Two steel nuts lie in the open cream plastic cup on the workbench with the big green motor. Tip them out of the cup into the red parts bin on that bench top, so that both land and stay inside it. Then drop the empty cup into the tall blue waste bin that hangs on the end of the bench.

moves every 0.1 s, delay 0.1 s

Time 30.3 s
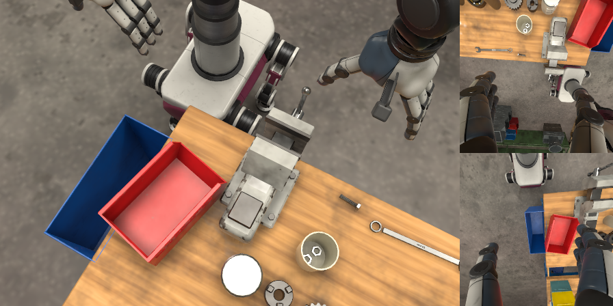C570 R451652366500600500588500453126t500425645i523574647m500574647r477574647e425598442 L555644325500600500412500547126t500576645i523426647m500426647r477426647e516596394

hold
L503508497499501502500
L508519491497502504500
L513532484495503507500
L516543480493505509500
L517549478491506510500
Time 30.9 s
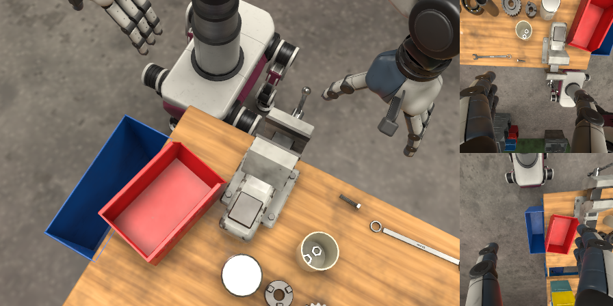C570 R451652366500600500588500453126t500425645i523574647m500574647r477574647e425598442 L559656319491599494415495552126t500576645i523426647m500426647r477426647e522596390

L517550478490506510500e531503484
L517551479489505511500e535505483
L517552479489505511500e541507483
L515552479488506511500e548509483
L514553480487506512500e553513483
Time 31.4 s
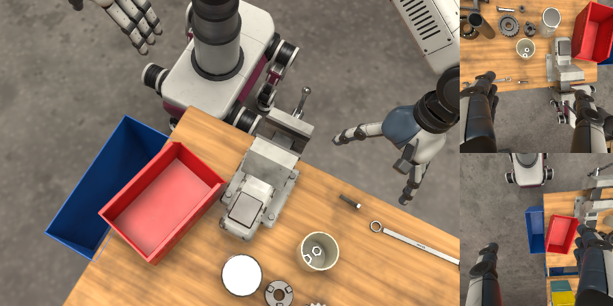C570 R451652366500600500588500453126t500425645i523574647m500574647r477574647e425598442 L567683308470593479422489562126t500576645i523426647m500426647r477426647e543600381

L513553481486506512500e558519484
L512554482486506512500e562526486
L509554483485506512500e565532489
L507553485484506512500e565539491
L505550487484505512500
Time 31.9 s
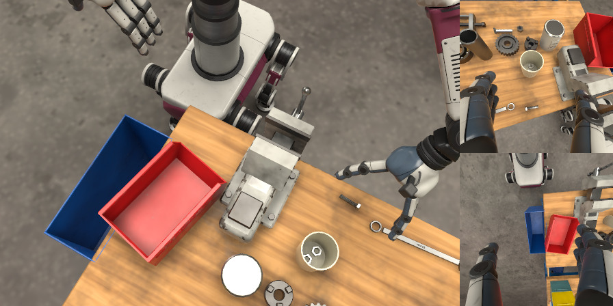C570 R451652366500600500588500453126t500425645i523574647m500574647r477574647e425598442 L572710298447576462433490574126t500576645i523426647m500426647r477426647e574614374

L504548489484505512500
L502543490484504511500
L500536493486503509500
L498527496489502507500
L498520498492502505500
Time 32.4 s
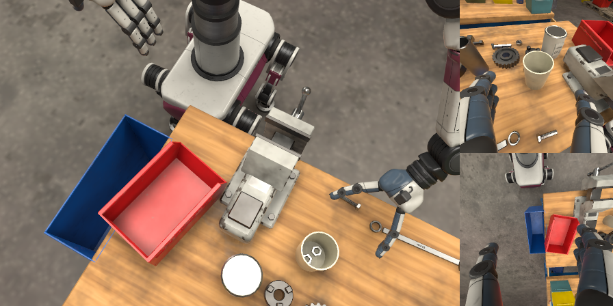C570 R451652366500600500588500453126t500425645i523574647m500574647r477574647e425598442 L572730294433554450440498580126t500576645i523426647m500426647r477426647e598640374

L499512498495501503500
L500505499
hold
hold
hold
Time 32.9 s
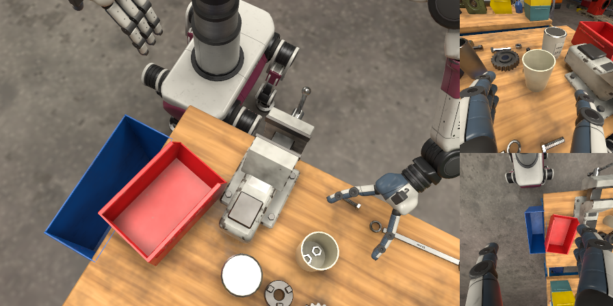C570 R451652367500600500588500453126t500425645i523574647m500574647r477574647e425598442 L572733293431550448440500580126t500576645i523426647m500426647r477426647e601645375

L488509491500500501500t500495500i500505500m500505500r500505500
L476517481t500488500i500512500m500512500r500512500
L469523476t500488500i500512500m500512500r500512500e491526483
L468523475t500490500i500511500m500511500r500511500e485524480
L473520480t500493500i500511500m500511500r500511500e483519481
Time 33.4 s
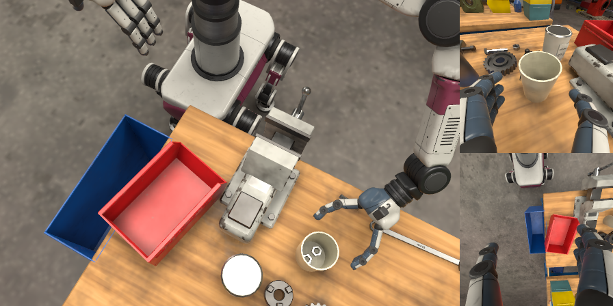C570 R451652366500600500588500453126t500425645i523574647m500574647r477574647e425598442 L560742284430550449441499581107t500564645i523439647m500439647r477439647e598655368

L480514485t500494500i500511500m500511500r500511500
L486509490t500494500i500511500m500511500r500511500
L491507494t500493500i500511500m500511500r500511500
L495504497t500492499i500511500m500511500r500511500
Lt500491499i500510500m500510500r500510500
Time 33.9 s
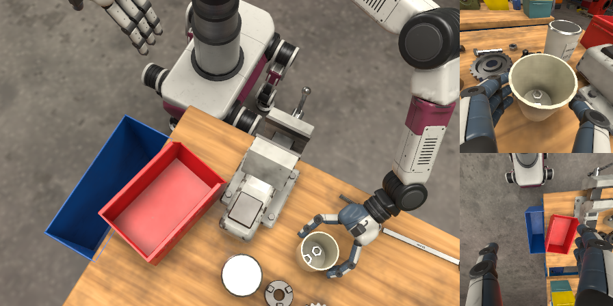C570 R451652366500600500588500453126t500425645i523574647m500574647r477574647e425598442 L554747279430550449441500580082t500555646i523456647m500456647r477456647e593660363

Lt500491500i500505500m500505500r500505500
Lt500501500i500500499m500500499r500500499
Lt500495500i500502499m500503499r500502499
Lt500488500i500506499m500507499r500506499
Lt500483500i500508500m500509500r500508500
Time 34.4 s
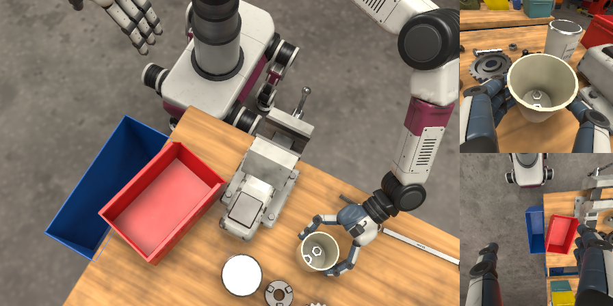C570 R451652366500600500588500453126t500425645i523574647m500574647r477574647e425598442 L553747279430550449440500580075t500551645i523459646m500458646r477460646e593659363

hold
Lt500481499i500512499m500513499r500511499
Lt500482499
hold
L500495500
L500488500
L499477500
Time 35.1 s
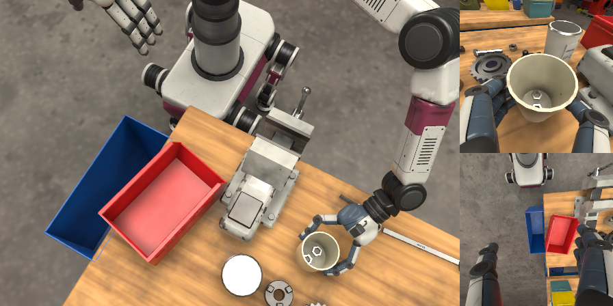C570 R451652366500600500588500453126t500425645i523574647m500574647r477574647e425598442 L553745279430550448440500580074t500551645i523460647m500459647r477461646e593658364

L498466501
L494457502499501500500
L489452504500503500500
L483451507500506500500e490461507
L476454509500509500500e484463504
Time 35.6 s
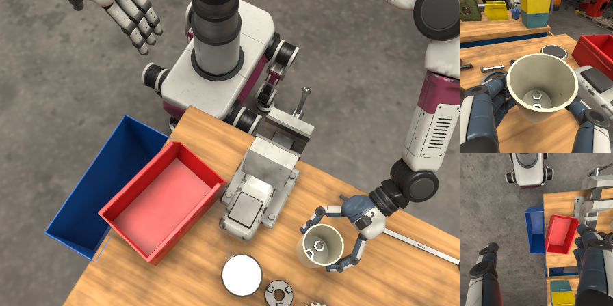C570 R451652366500600500588500453126t500425645i523574647m500574647r477574647e425598442 L549723281428550451444500583074t500551645i523460647m500459647r477461646e593641369

L469461512503510502500
L462469515507509504500
L456477517510507506500
L453484518511506507500
L452491519513506508500
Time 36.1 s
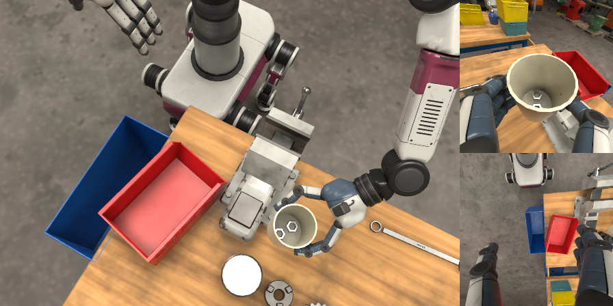C570 R451652367500600500588500453126t500425645i523574647m500574647r477574647e425598442 L528708289419549468456486589074t500551645i523460647m500459647r477461646e583629368

L452497519514505508500
L452501520515505507500e475497488
L451503520515504506500
L450504520516504506500
L452506519516504505500
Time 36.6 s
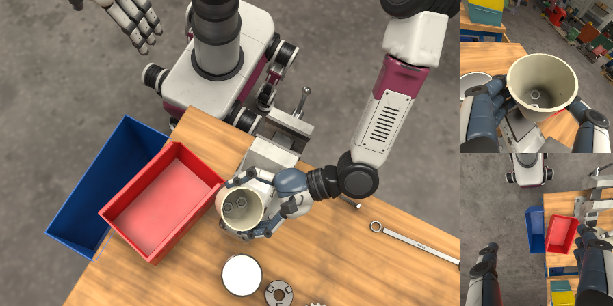C570 R451652367500600500588500453126t500425645i523574647m500574647r477574647e425598442 L502708299411544487467457584074t500551645i523460647m500459647r477461646e571628362

L453507519517505504500
L453508519517505503500
L453507518517505502500
L455507518518504502500e463509488
L457507517518504500500
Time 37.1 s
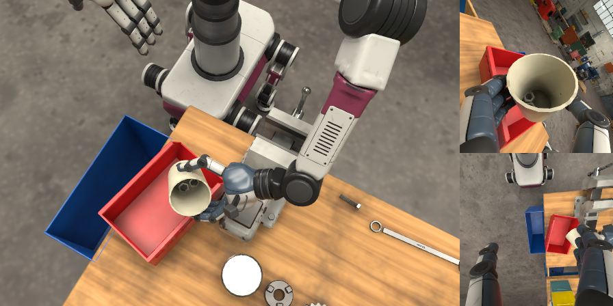C570 R451652366500600500588500453126t500425645i523574647m500574647r477574647e425598442 L477712309409540509476431568074t500551645i523460647m500459647r477461646e554632355

L459507516518504499500
L463505514516504498500
L470505512514504498500
L478503509511503498500
L484502506509502498500
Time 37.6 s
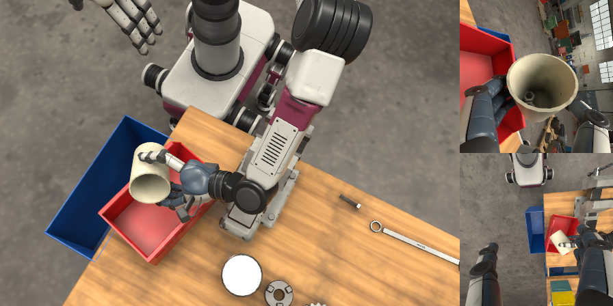C570 R451652366500600500588500453126t500425645i523574647m500574647r477574647e425598442 L459715316411538526478415548074t500551645i523460647m500459647r477461646e538637352

L490500504505501498500
L496500502502500499500
hold
hold
hold
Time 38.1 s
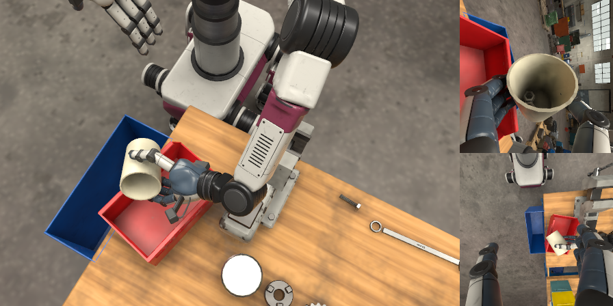C570 R451652366500600500588500453126t500425645i523574647m500574647r477574647e425598442 L457715317412538528477413544074t500551645i523460647m500459647r477461646e535638351

L500502500506498498500
L500504500512496497500
L499505501515494496500
L499505501516494495500
L499505502516493494500
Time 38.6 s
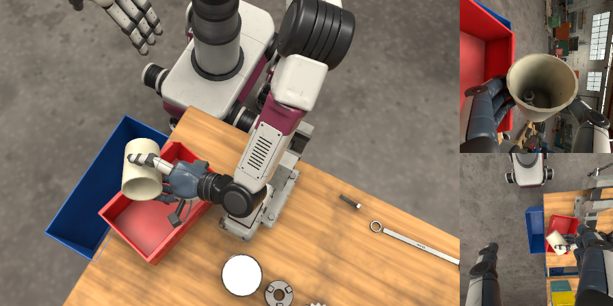C570 R451652366500600500588500453126t500425645i523574647m500574647r477574647e425598442 L456717318412537529470408525074t500551645i523460647m500459647r477461646e533639351

L499505501516493494500
L499505501517493494500e491501501
L500505500517493494500
L500504500517493494500
L500504500516493495500
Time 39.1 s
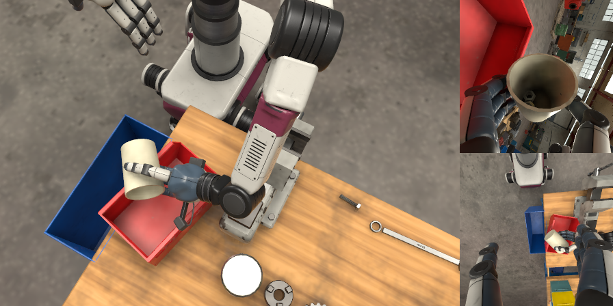C570 R451652366500600500588500453126t500425645i523574647m500574647r477574647e425598442 L456719318412537530459409491074t500551645i523460647m500459647r477461646e530640351

L500504500516493495500
L500504500517493494500
L500503500517493494500
L500502500516493494500
L500500500516493494500
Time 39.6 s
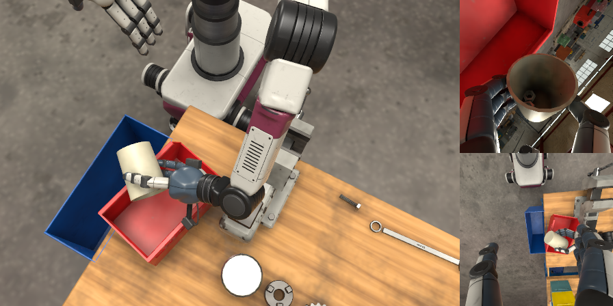C570 R451652366500600500588500453126t500425645i523574647m500574647r477574647e425598442 L456721318412537529453421460074t500551645i523460647m500459647r477461646e528641351

L500500501517493494500
L500500501517493495500
L500500500516493495500
L500500499515493495500
L500500500514494495500e494497503
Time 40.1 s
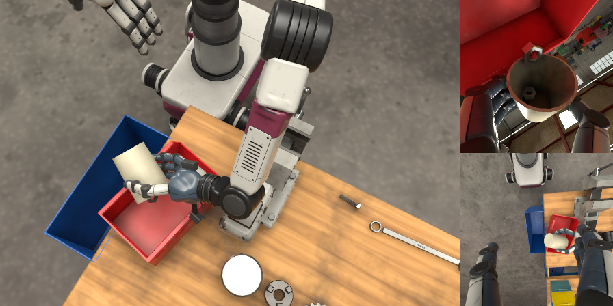C570 R451652366500600500588500453126t500425645i523574647m500574647r477574647e425598442 L456721318412537529454442433074t500551645i523460647m500459647r477461646e527641351

L501500500512495496500
L500500500510496496500
L500500500
L500499500502499499500
hold
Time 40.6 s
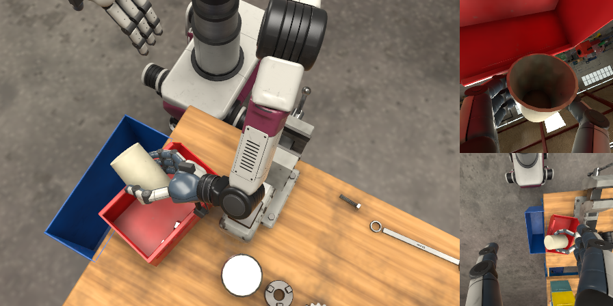C570 R451652366500600500588500453126t500425645i523574647m500574647r477574647e425598442 L456721318412537529455455423074t500551645i523460647m500459647r477461646e525641352

L500500500
hold
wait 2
L500497501493503503500
L500495501486506505500
L499493501480509507500
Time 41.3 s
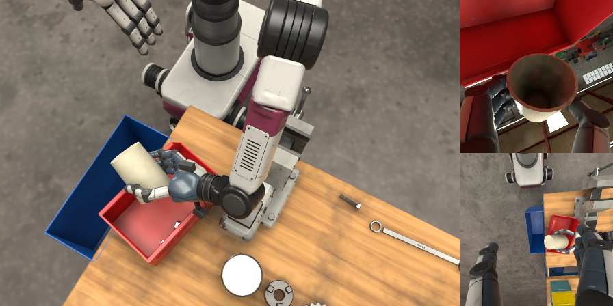C570 R451652366500600500588500453126t500425645i523574647m500574647r477574647e425598442 L456720318412537529454446429074t500551645i523460647m500459647r477461646e526640352

L497491502476511509500
L496491504473511509500
L495493505473511509500
L494494507473512509500e501493503
L493494508473512508500
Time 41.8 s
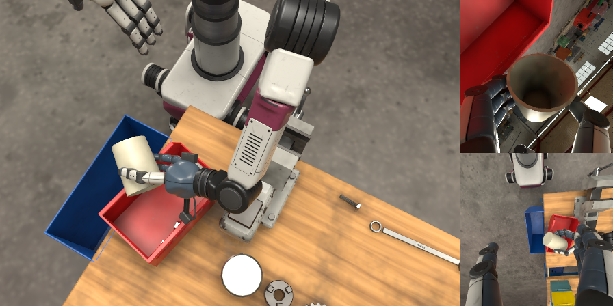C570 R451652367500600500588500453126t500425645i523574647m500574647r477574647e425598442 L454716320412537529455415472074t500551645i523460647m500459647r477461646e528637353

L492494509473512507500
L491495509473512507500
L491496510473512507500
L490497511473513507500
L489497511473513507500
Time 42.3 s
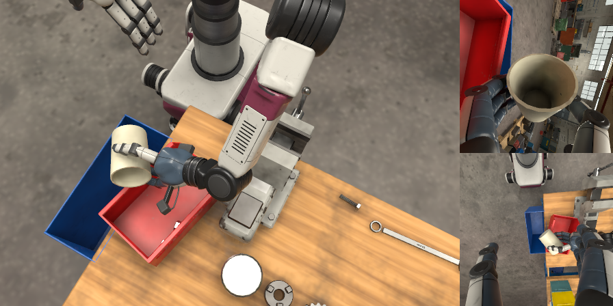C570 R451652366500600500588500453126t500425645i523574647m500574647r477574647e425598442 L449714325414541529466410527074t500551645i523460647m500459647r477461646e529633354

L489498512473513507500e499493504
L489499513473513507500e498494503
L488500513473514507500
L488501513474514507500
L489503513474514507500
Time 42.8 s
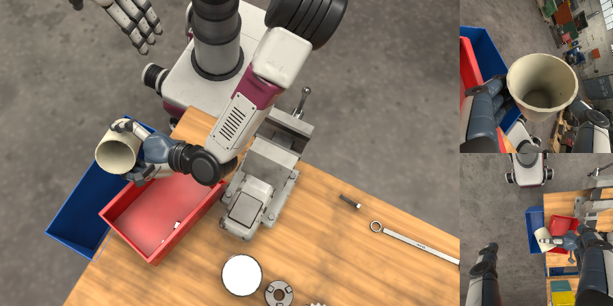C570 R451652367500600500588500453126t500425645i523574647m500574647r477574647e425598442 L443714332415545529489432573074t500551645i523460647m500459647r477461646e529630356

L489505512474514507500
L489506512474514507500
L490508511474514507500
L490510511474514506500
L491512510474515506500e498507497
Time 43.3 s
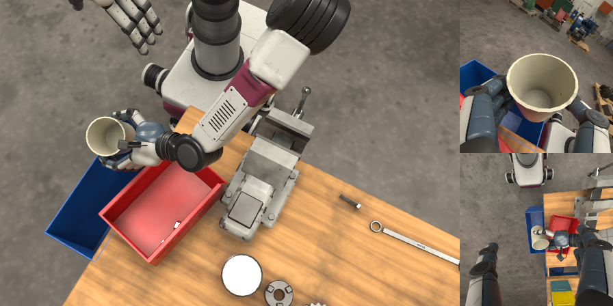C570 R451652366500600500588500453126t500425645i523574647m500574647r477574647e425598442 L437718338417549528517474595074t500551645i523460647m500459647r477461646e530632354

L491515509475515506500e497510496
L492523509483510504500e496516494
L493530508491505501500
L495530506
L498524503
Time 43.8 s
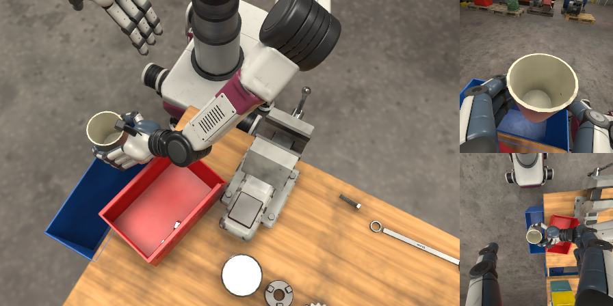C570 R451652366500600500588500453126t500425645i523574647m500574647r477574647e425598442 L433730342419552527533501595074t500551645i523460647m500459647r477461646e527641351

L500513501
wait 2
L500500500
hold
Lt500491500i500505500m500506500r500505499
L500498500t500501500i500501500m500501500r500501500
L500496500t500501500i500498500m500498500r500498500
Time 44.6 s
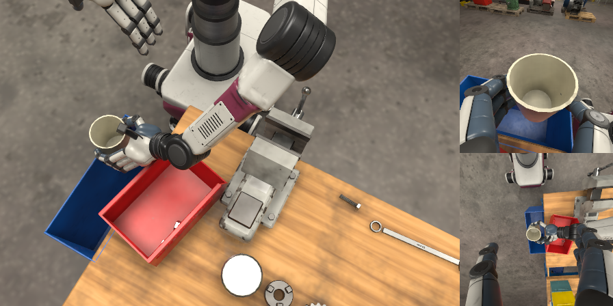C570 R451652366500600500588500453126t500425645i523574647m500574647r477574647e425598442 L433734342419552527532501595075t500551645i523460647m500459647r477461646e527644350

L500496500t500502500i500497500m500497500r500497500
L500496500t500503500i500496500m500496500r500496500
L500496500t500507500i500489500m500490500r500488500
L500492500t500514500i500481500m500482500r500481500
L501484500t500520500i500478500m500481500r500475500
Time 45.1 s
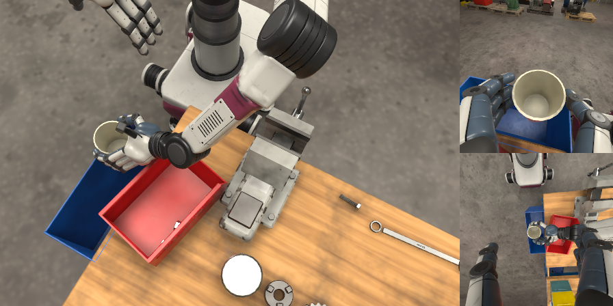C570 R451652366500600500588500453126t500425645i523574647m500574647r477574647e425598442 L433732342419552527532501595088t500557645i523452647m500452647r477453647e528642351

L505473498t500515500i500477499m500481500r500481500
L511462496t500508500r500489500
L518456494t500505499m500492499r500493499e515464515
L524456492i500498500m500495499e518465516
L526463491t500502500m500497500r500497500e519472514
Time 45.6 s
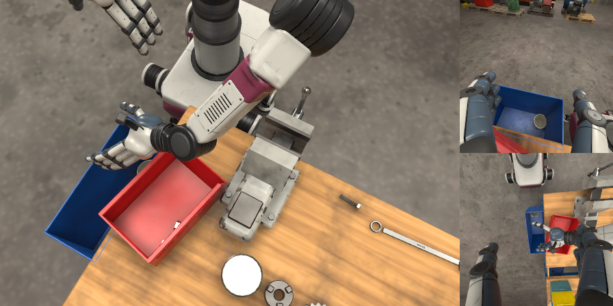C570 R451652367500600500588500453126t500425645i523574647m500574647r477574647e425598442 L439714341419552527532501595126t500574645i523426646m500429647r477428647e534626357

L523473492500501500500m500498500e516480511
L516484494e511489507
L507493497e505496503
Le500499501
hold
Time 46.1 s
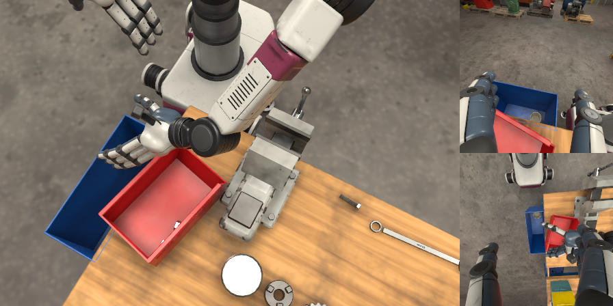C570 R451652366500600500588500453126t500425645i523574647m500574647r477574647e425598442 L447704338419552527533501595126t500576645i523426646m500426647r477426647e539621361

hold
L500500500
hold
hold
hold
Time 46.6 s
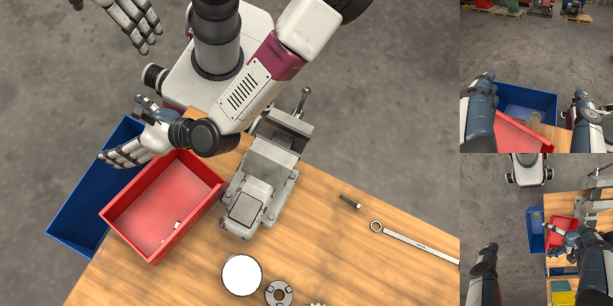C570 R451652366500600500588500453126t500425645i523574647m500574647r477574647e425598442 L447704338419552527533501594126t500576645i523426646m500426647r477426647e539621361

hold
hold
hold
hold
hold
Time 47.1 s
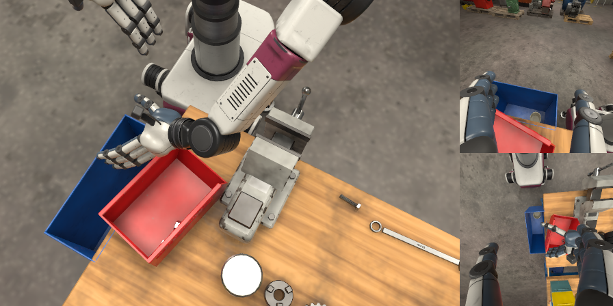C570 R451652366500600500588500453126t500425645i523574647m500574647r477574647e425598442 L447704338419552527533501594126t500576645i523426646m500426647r477426647e539621361

done
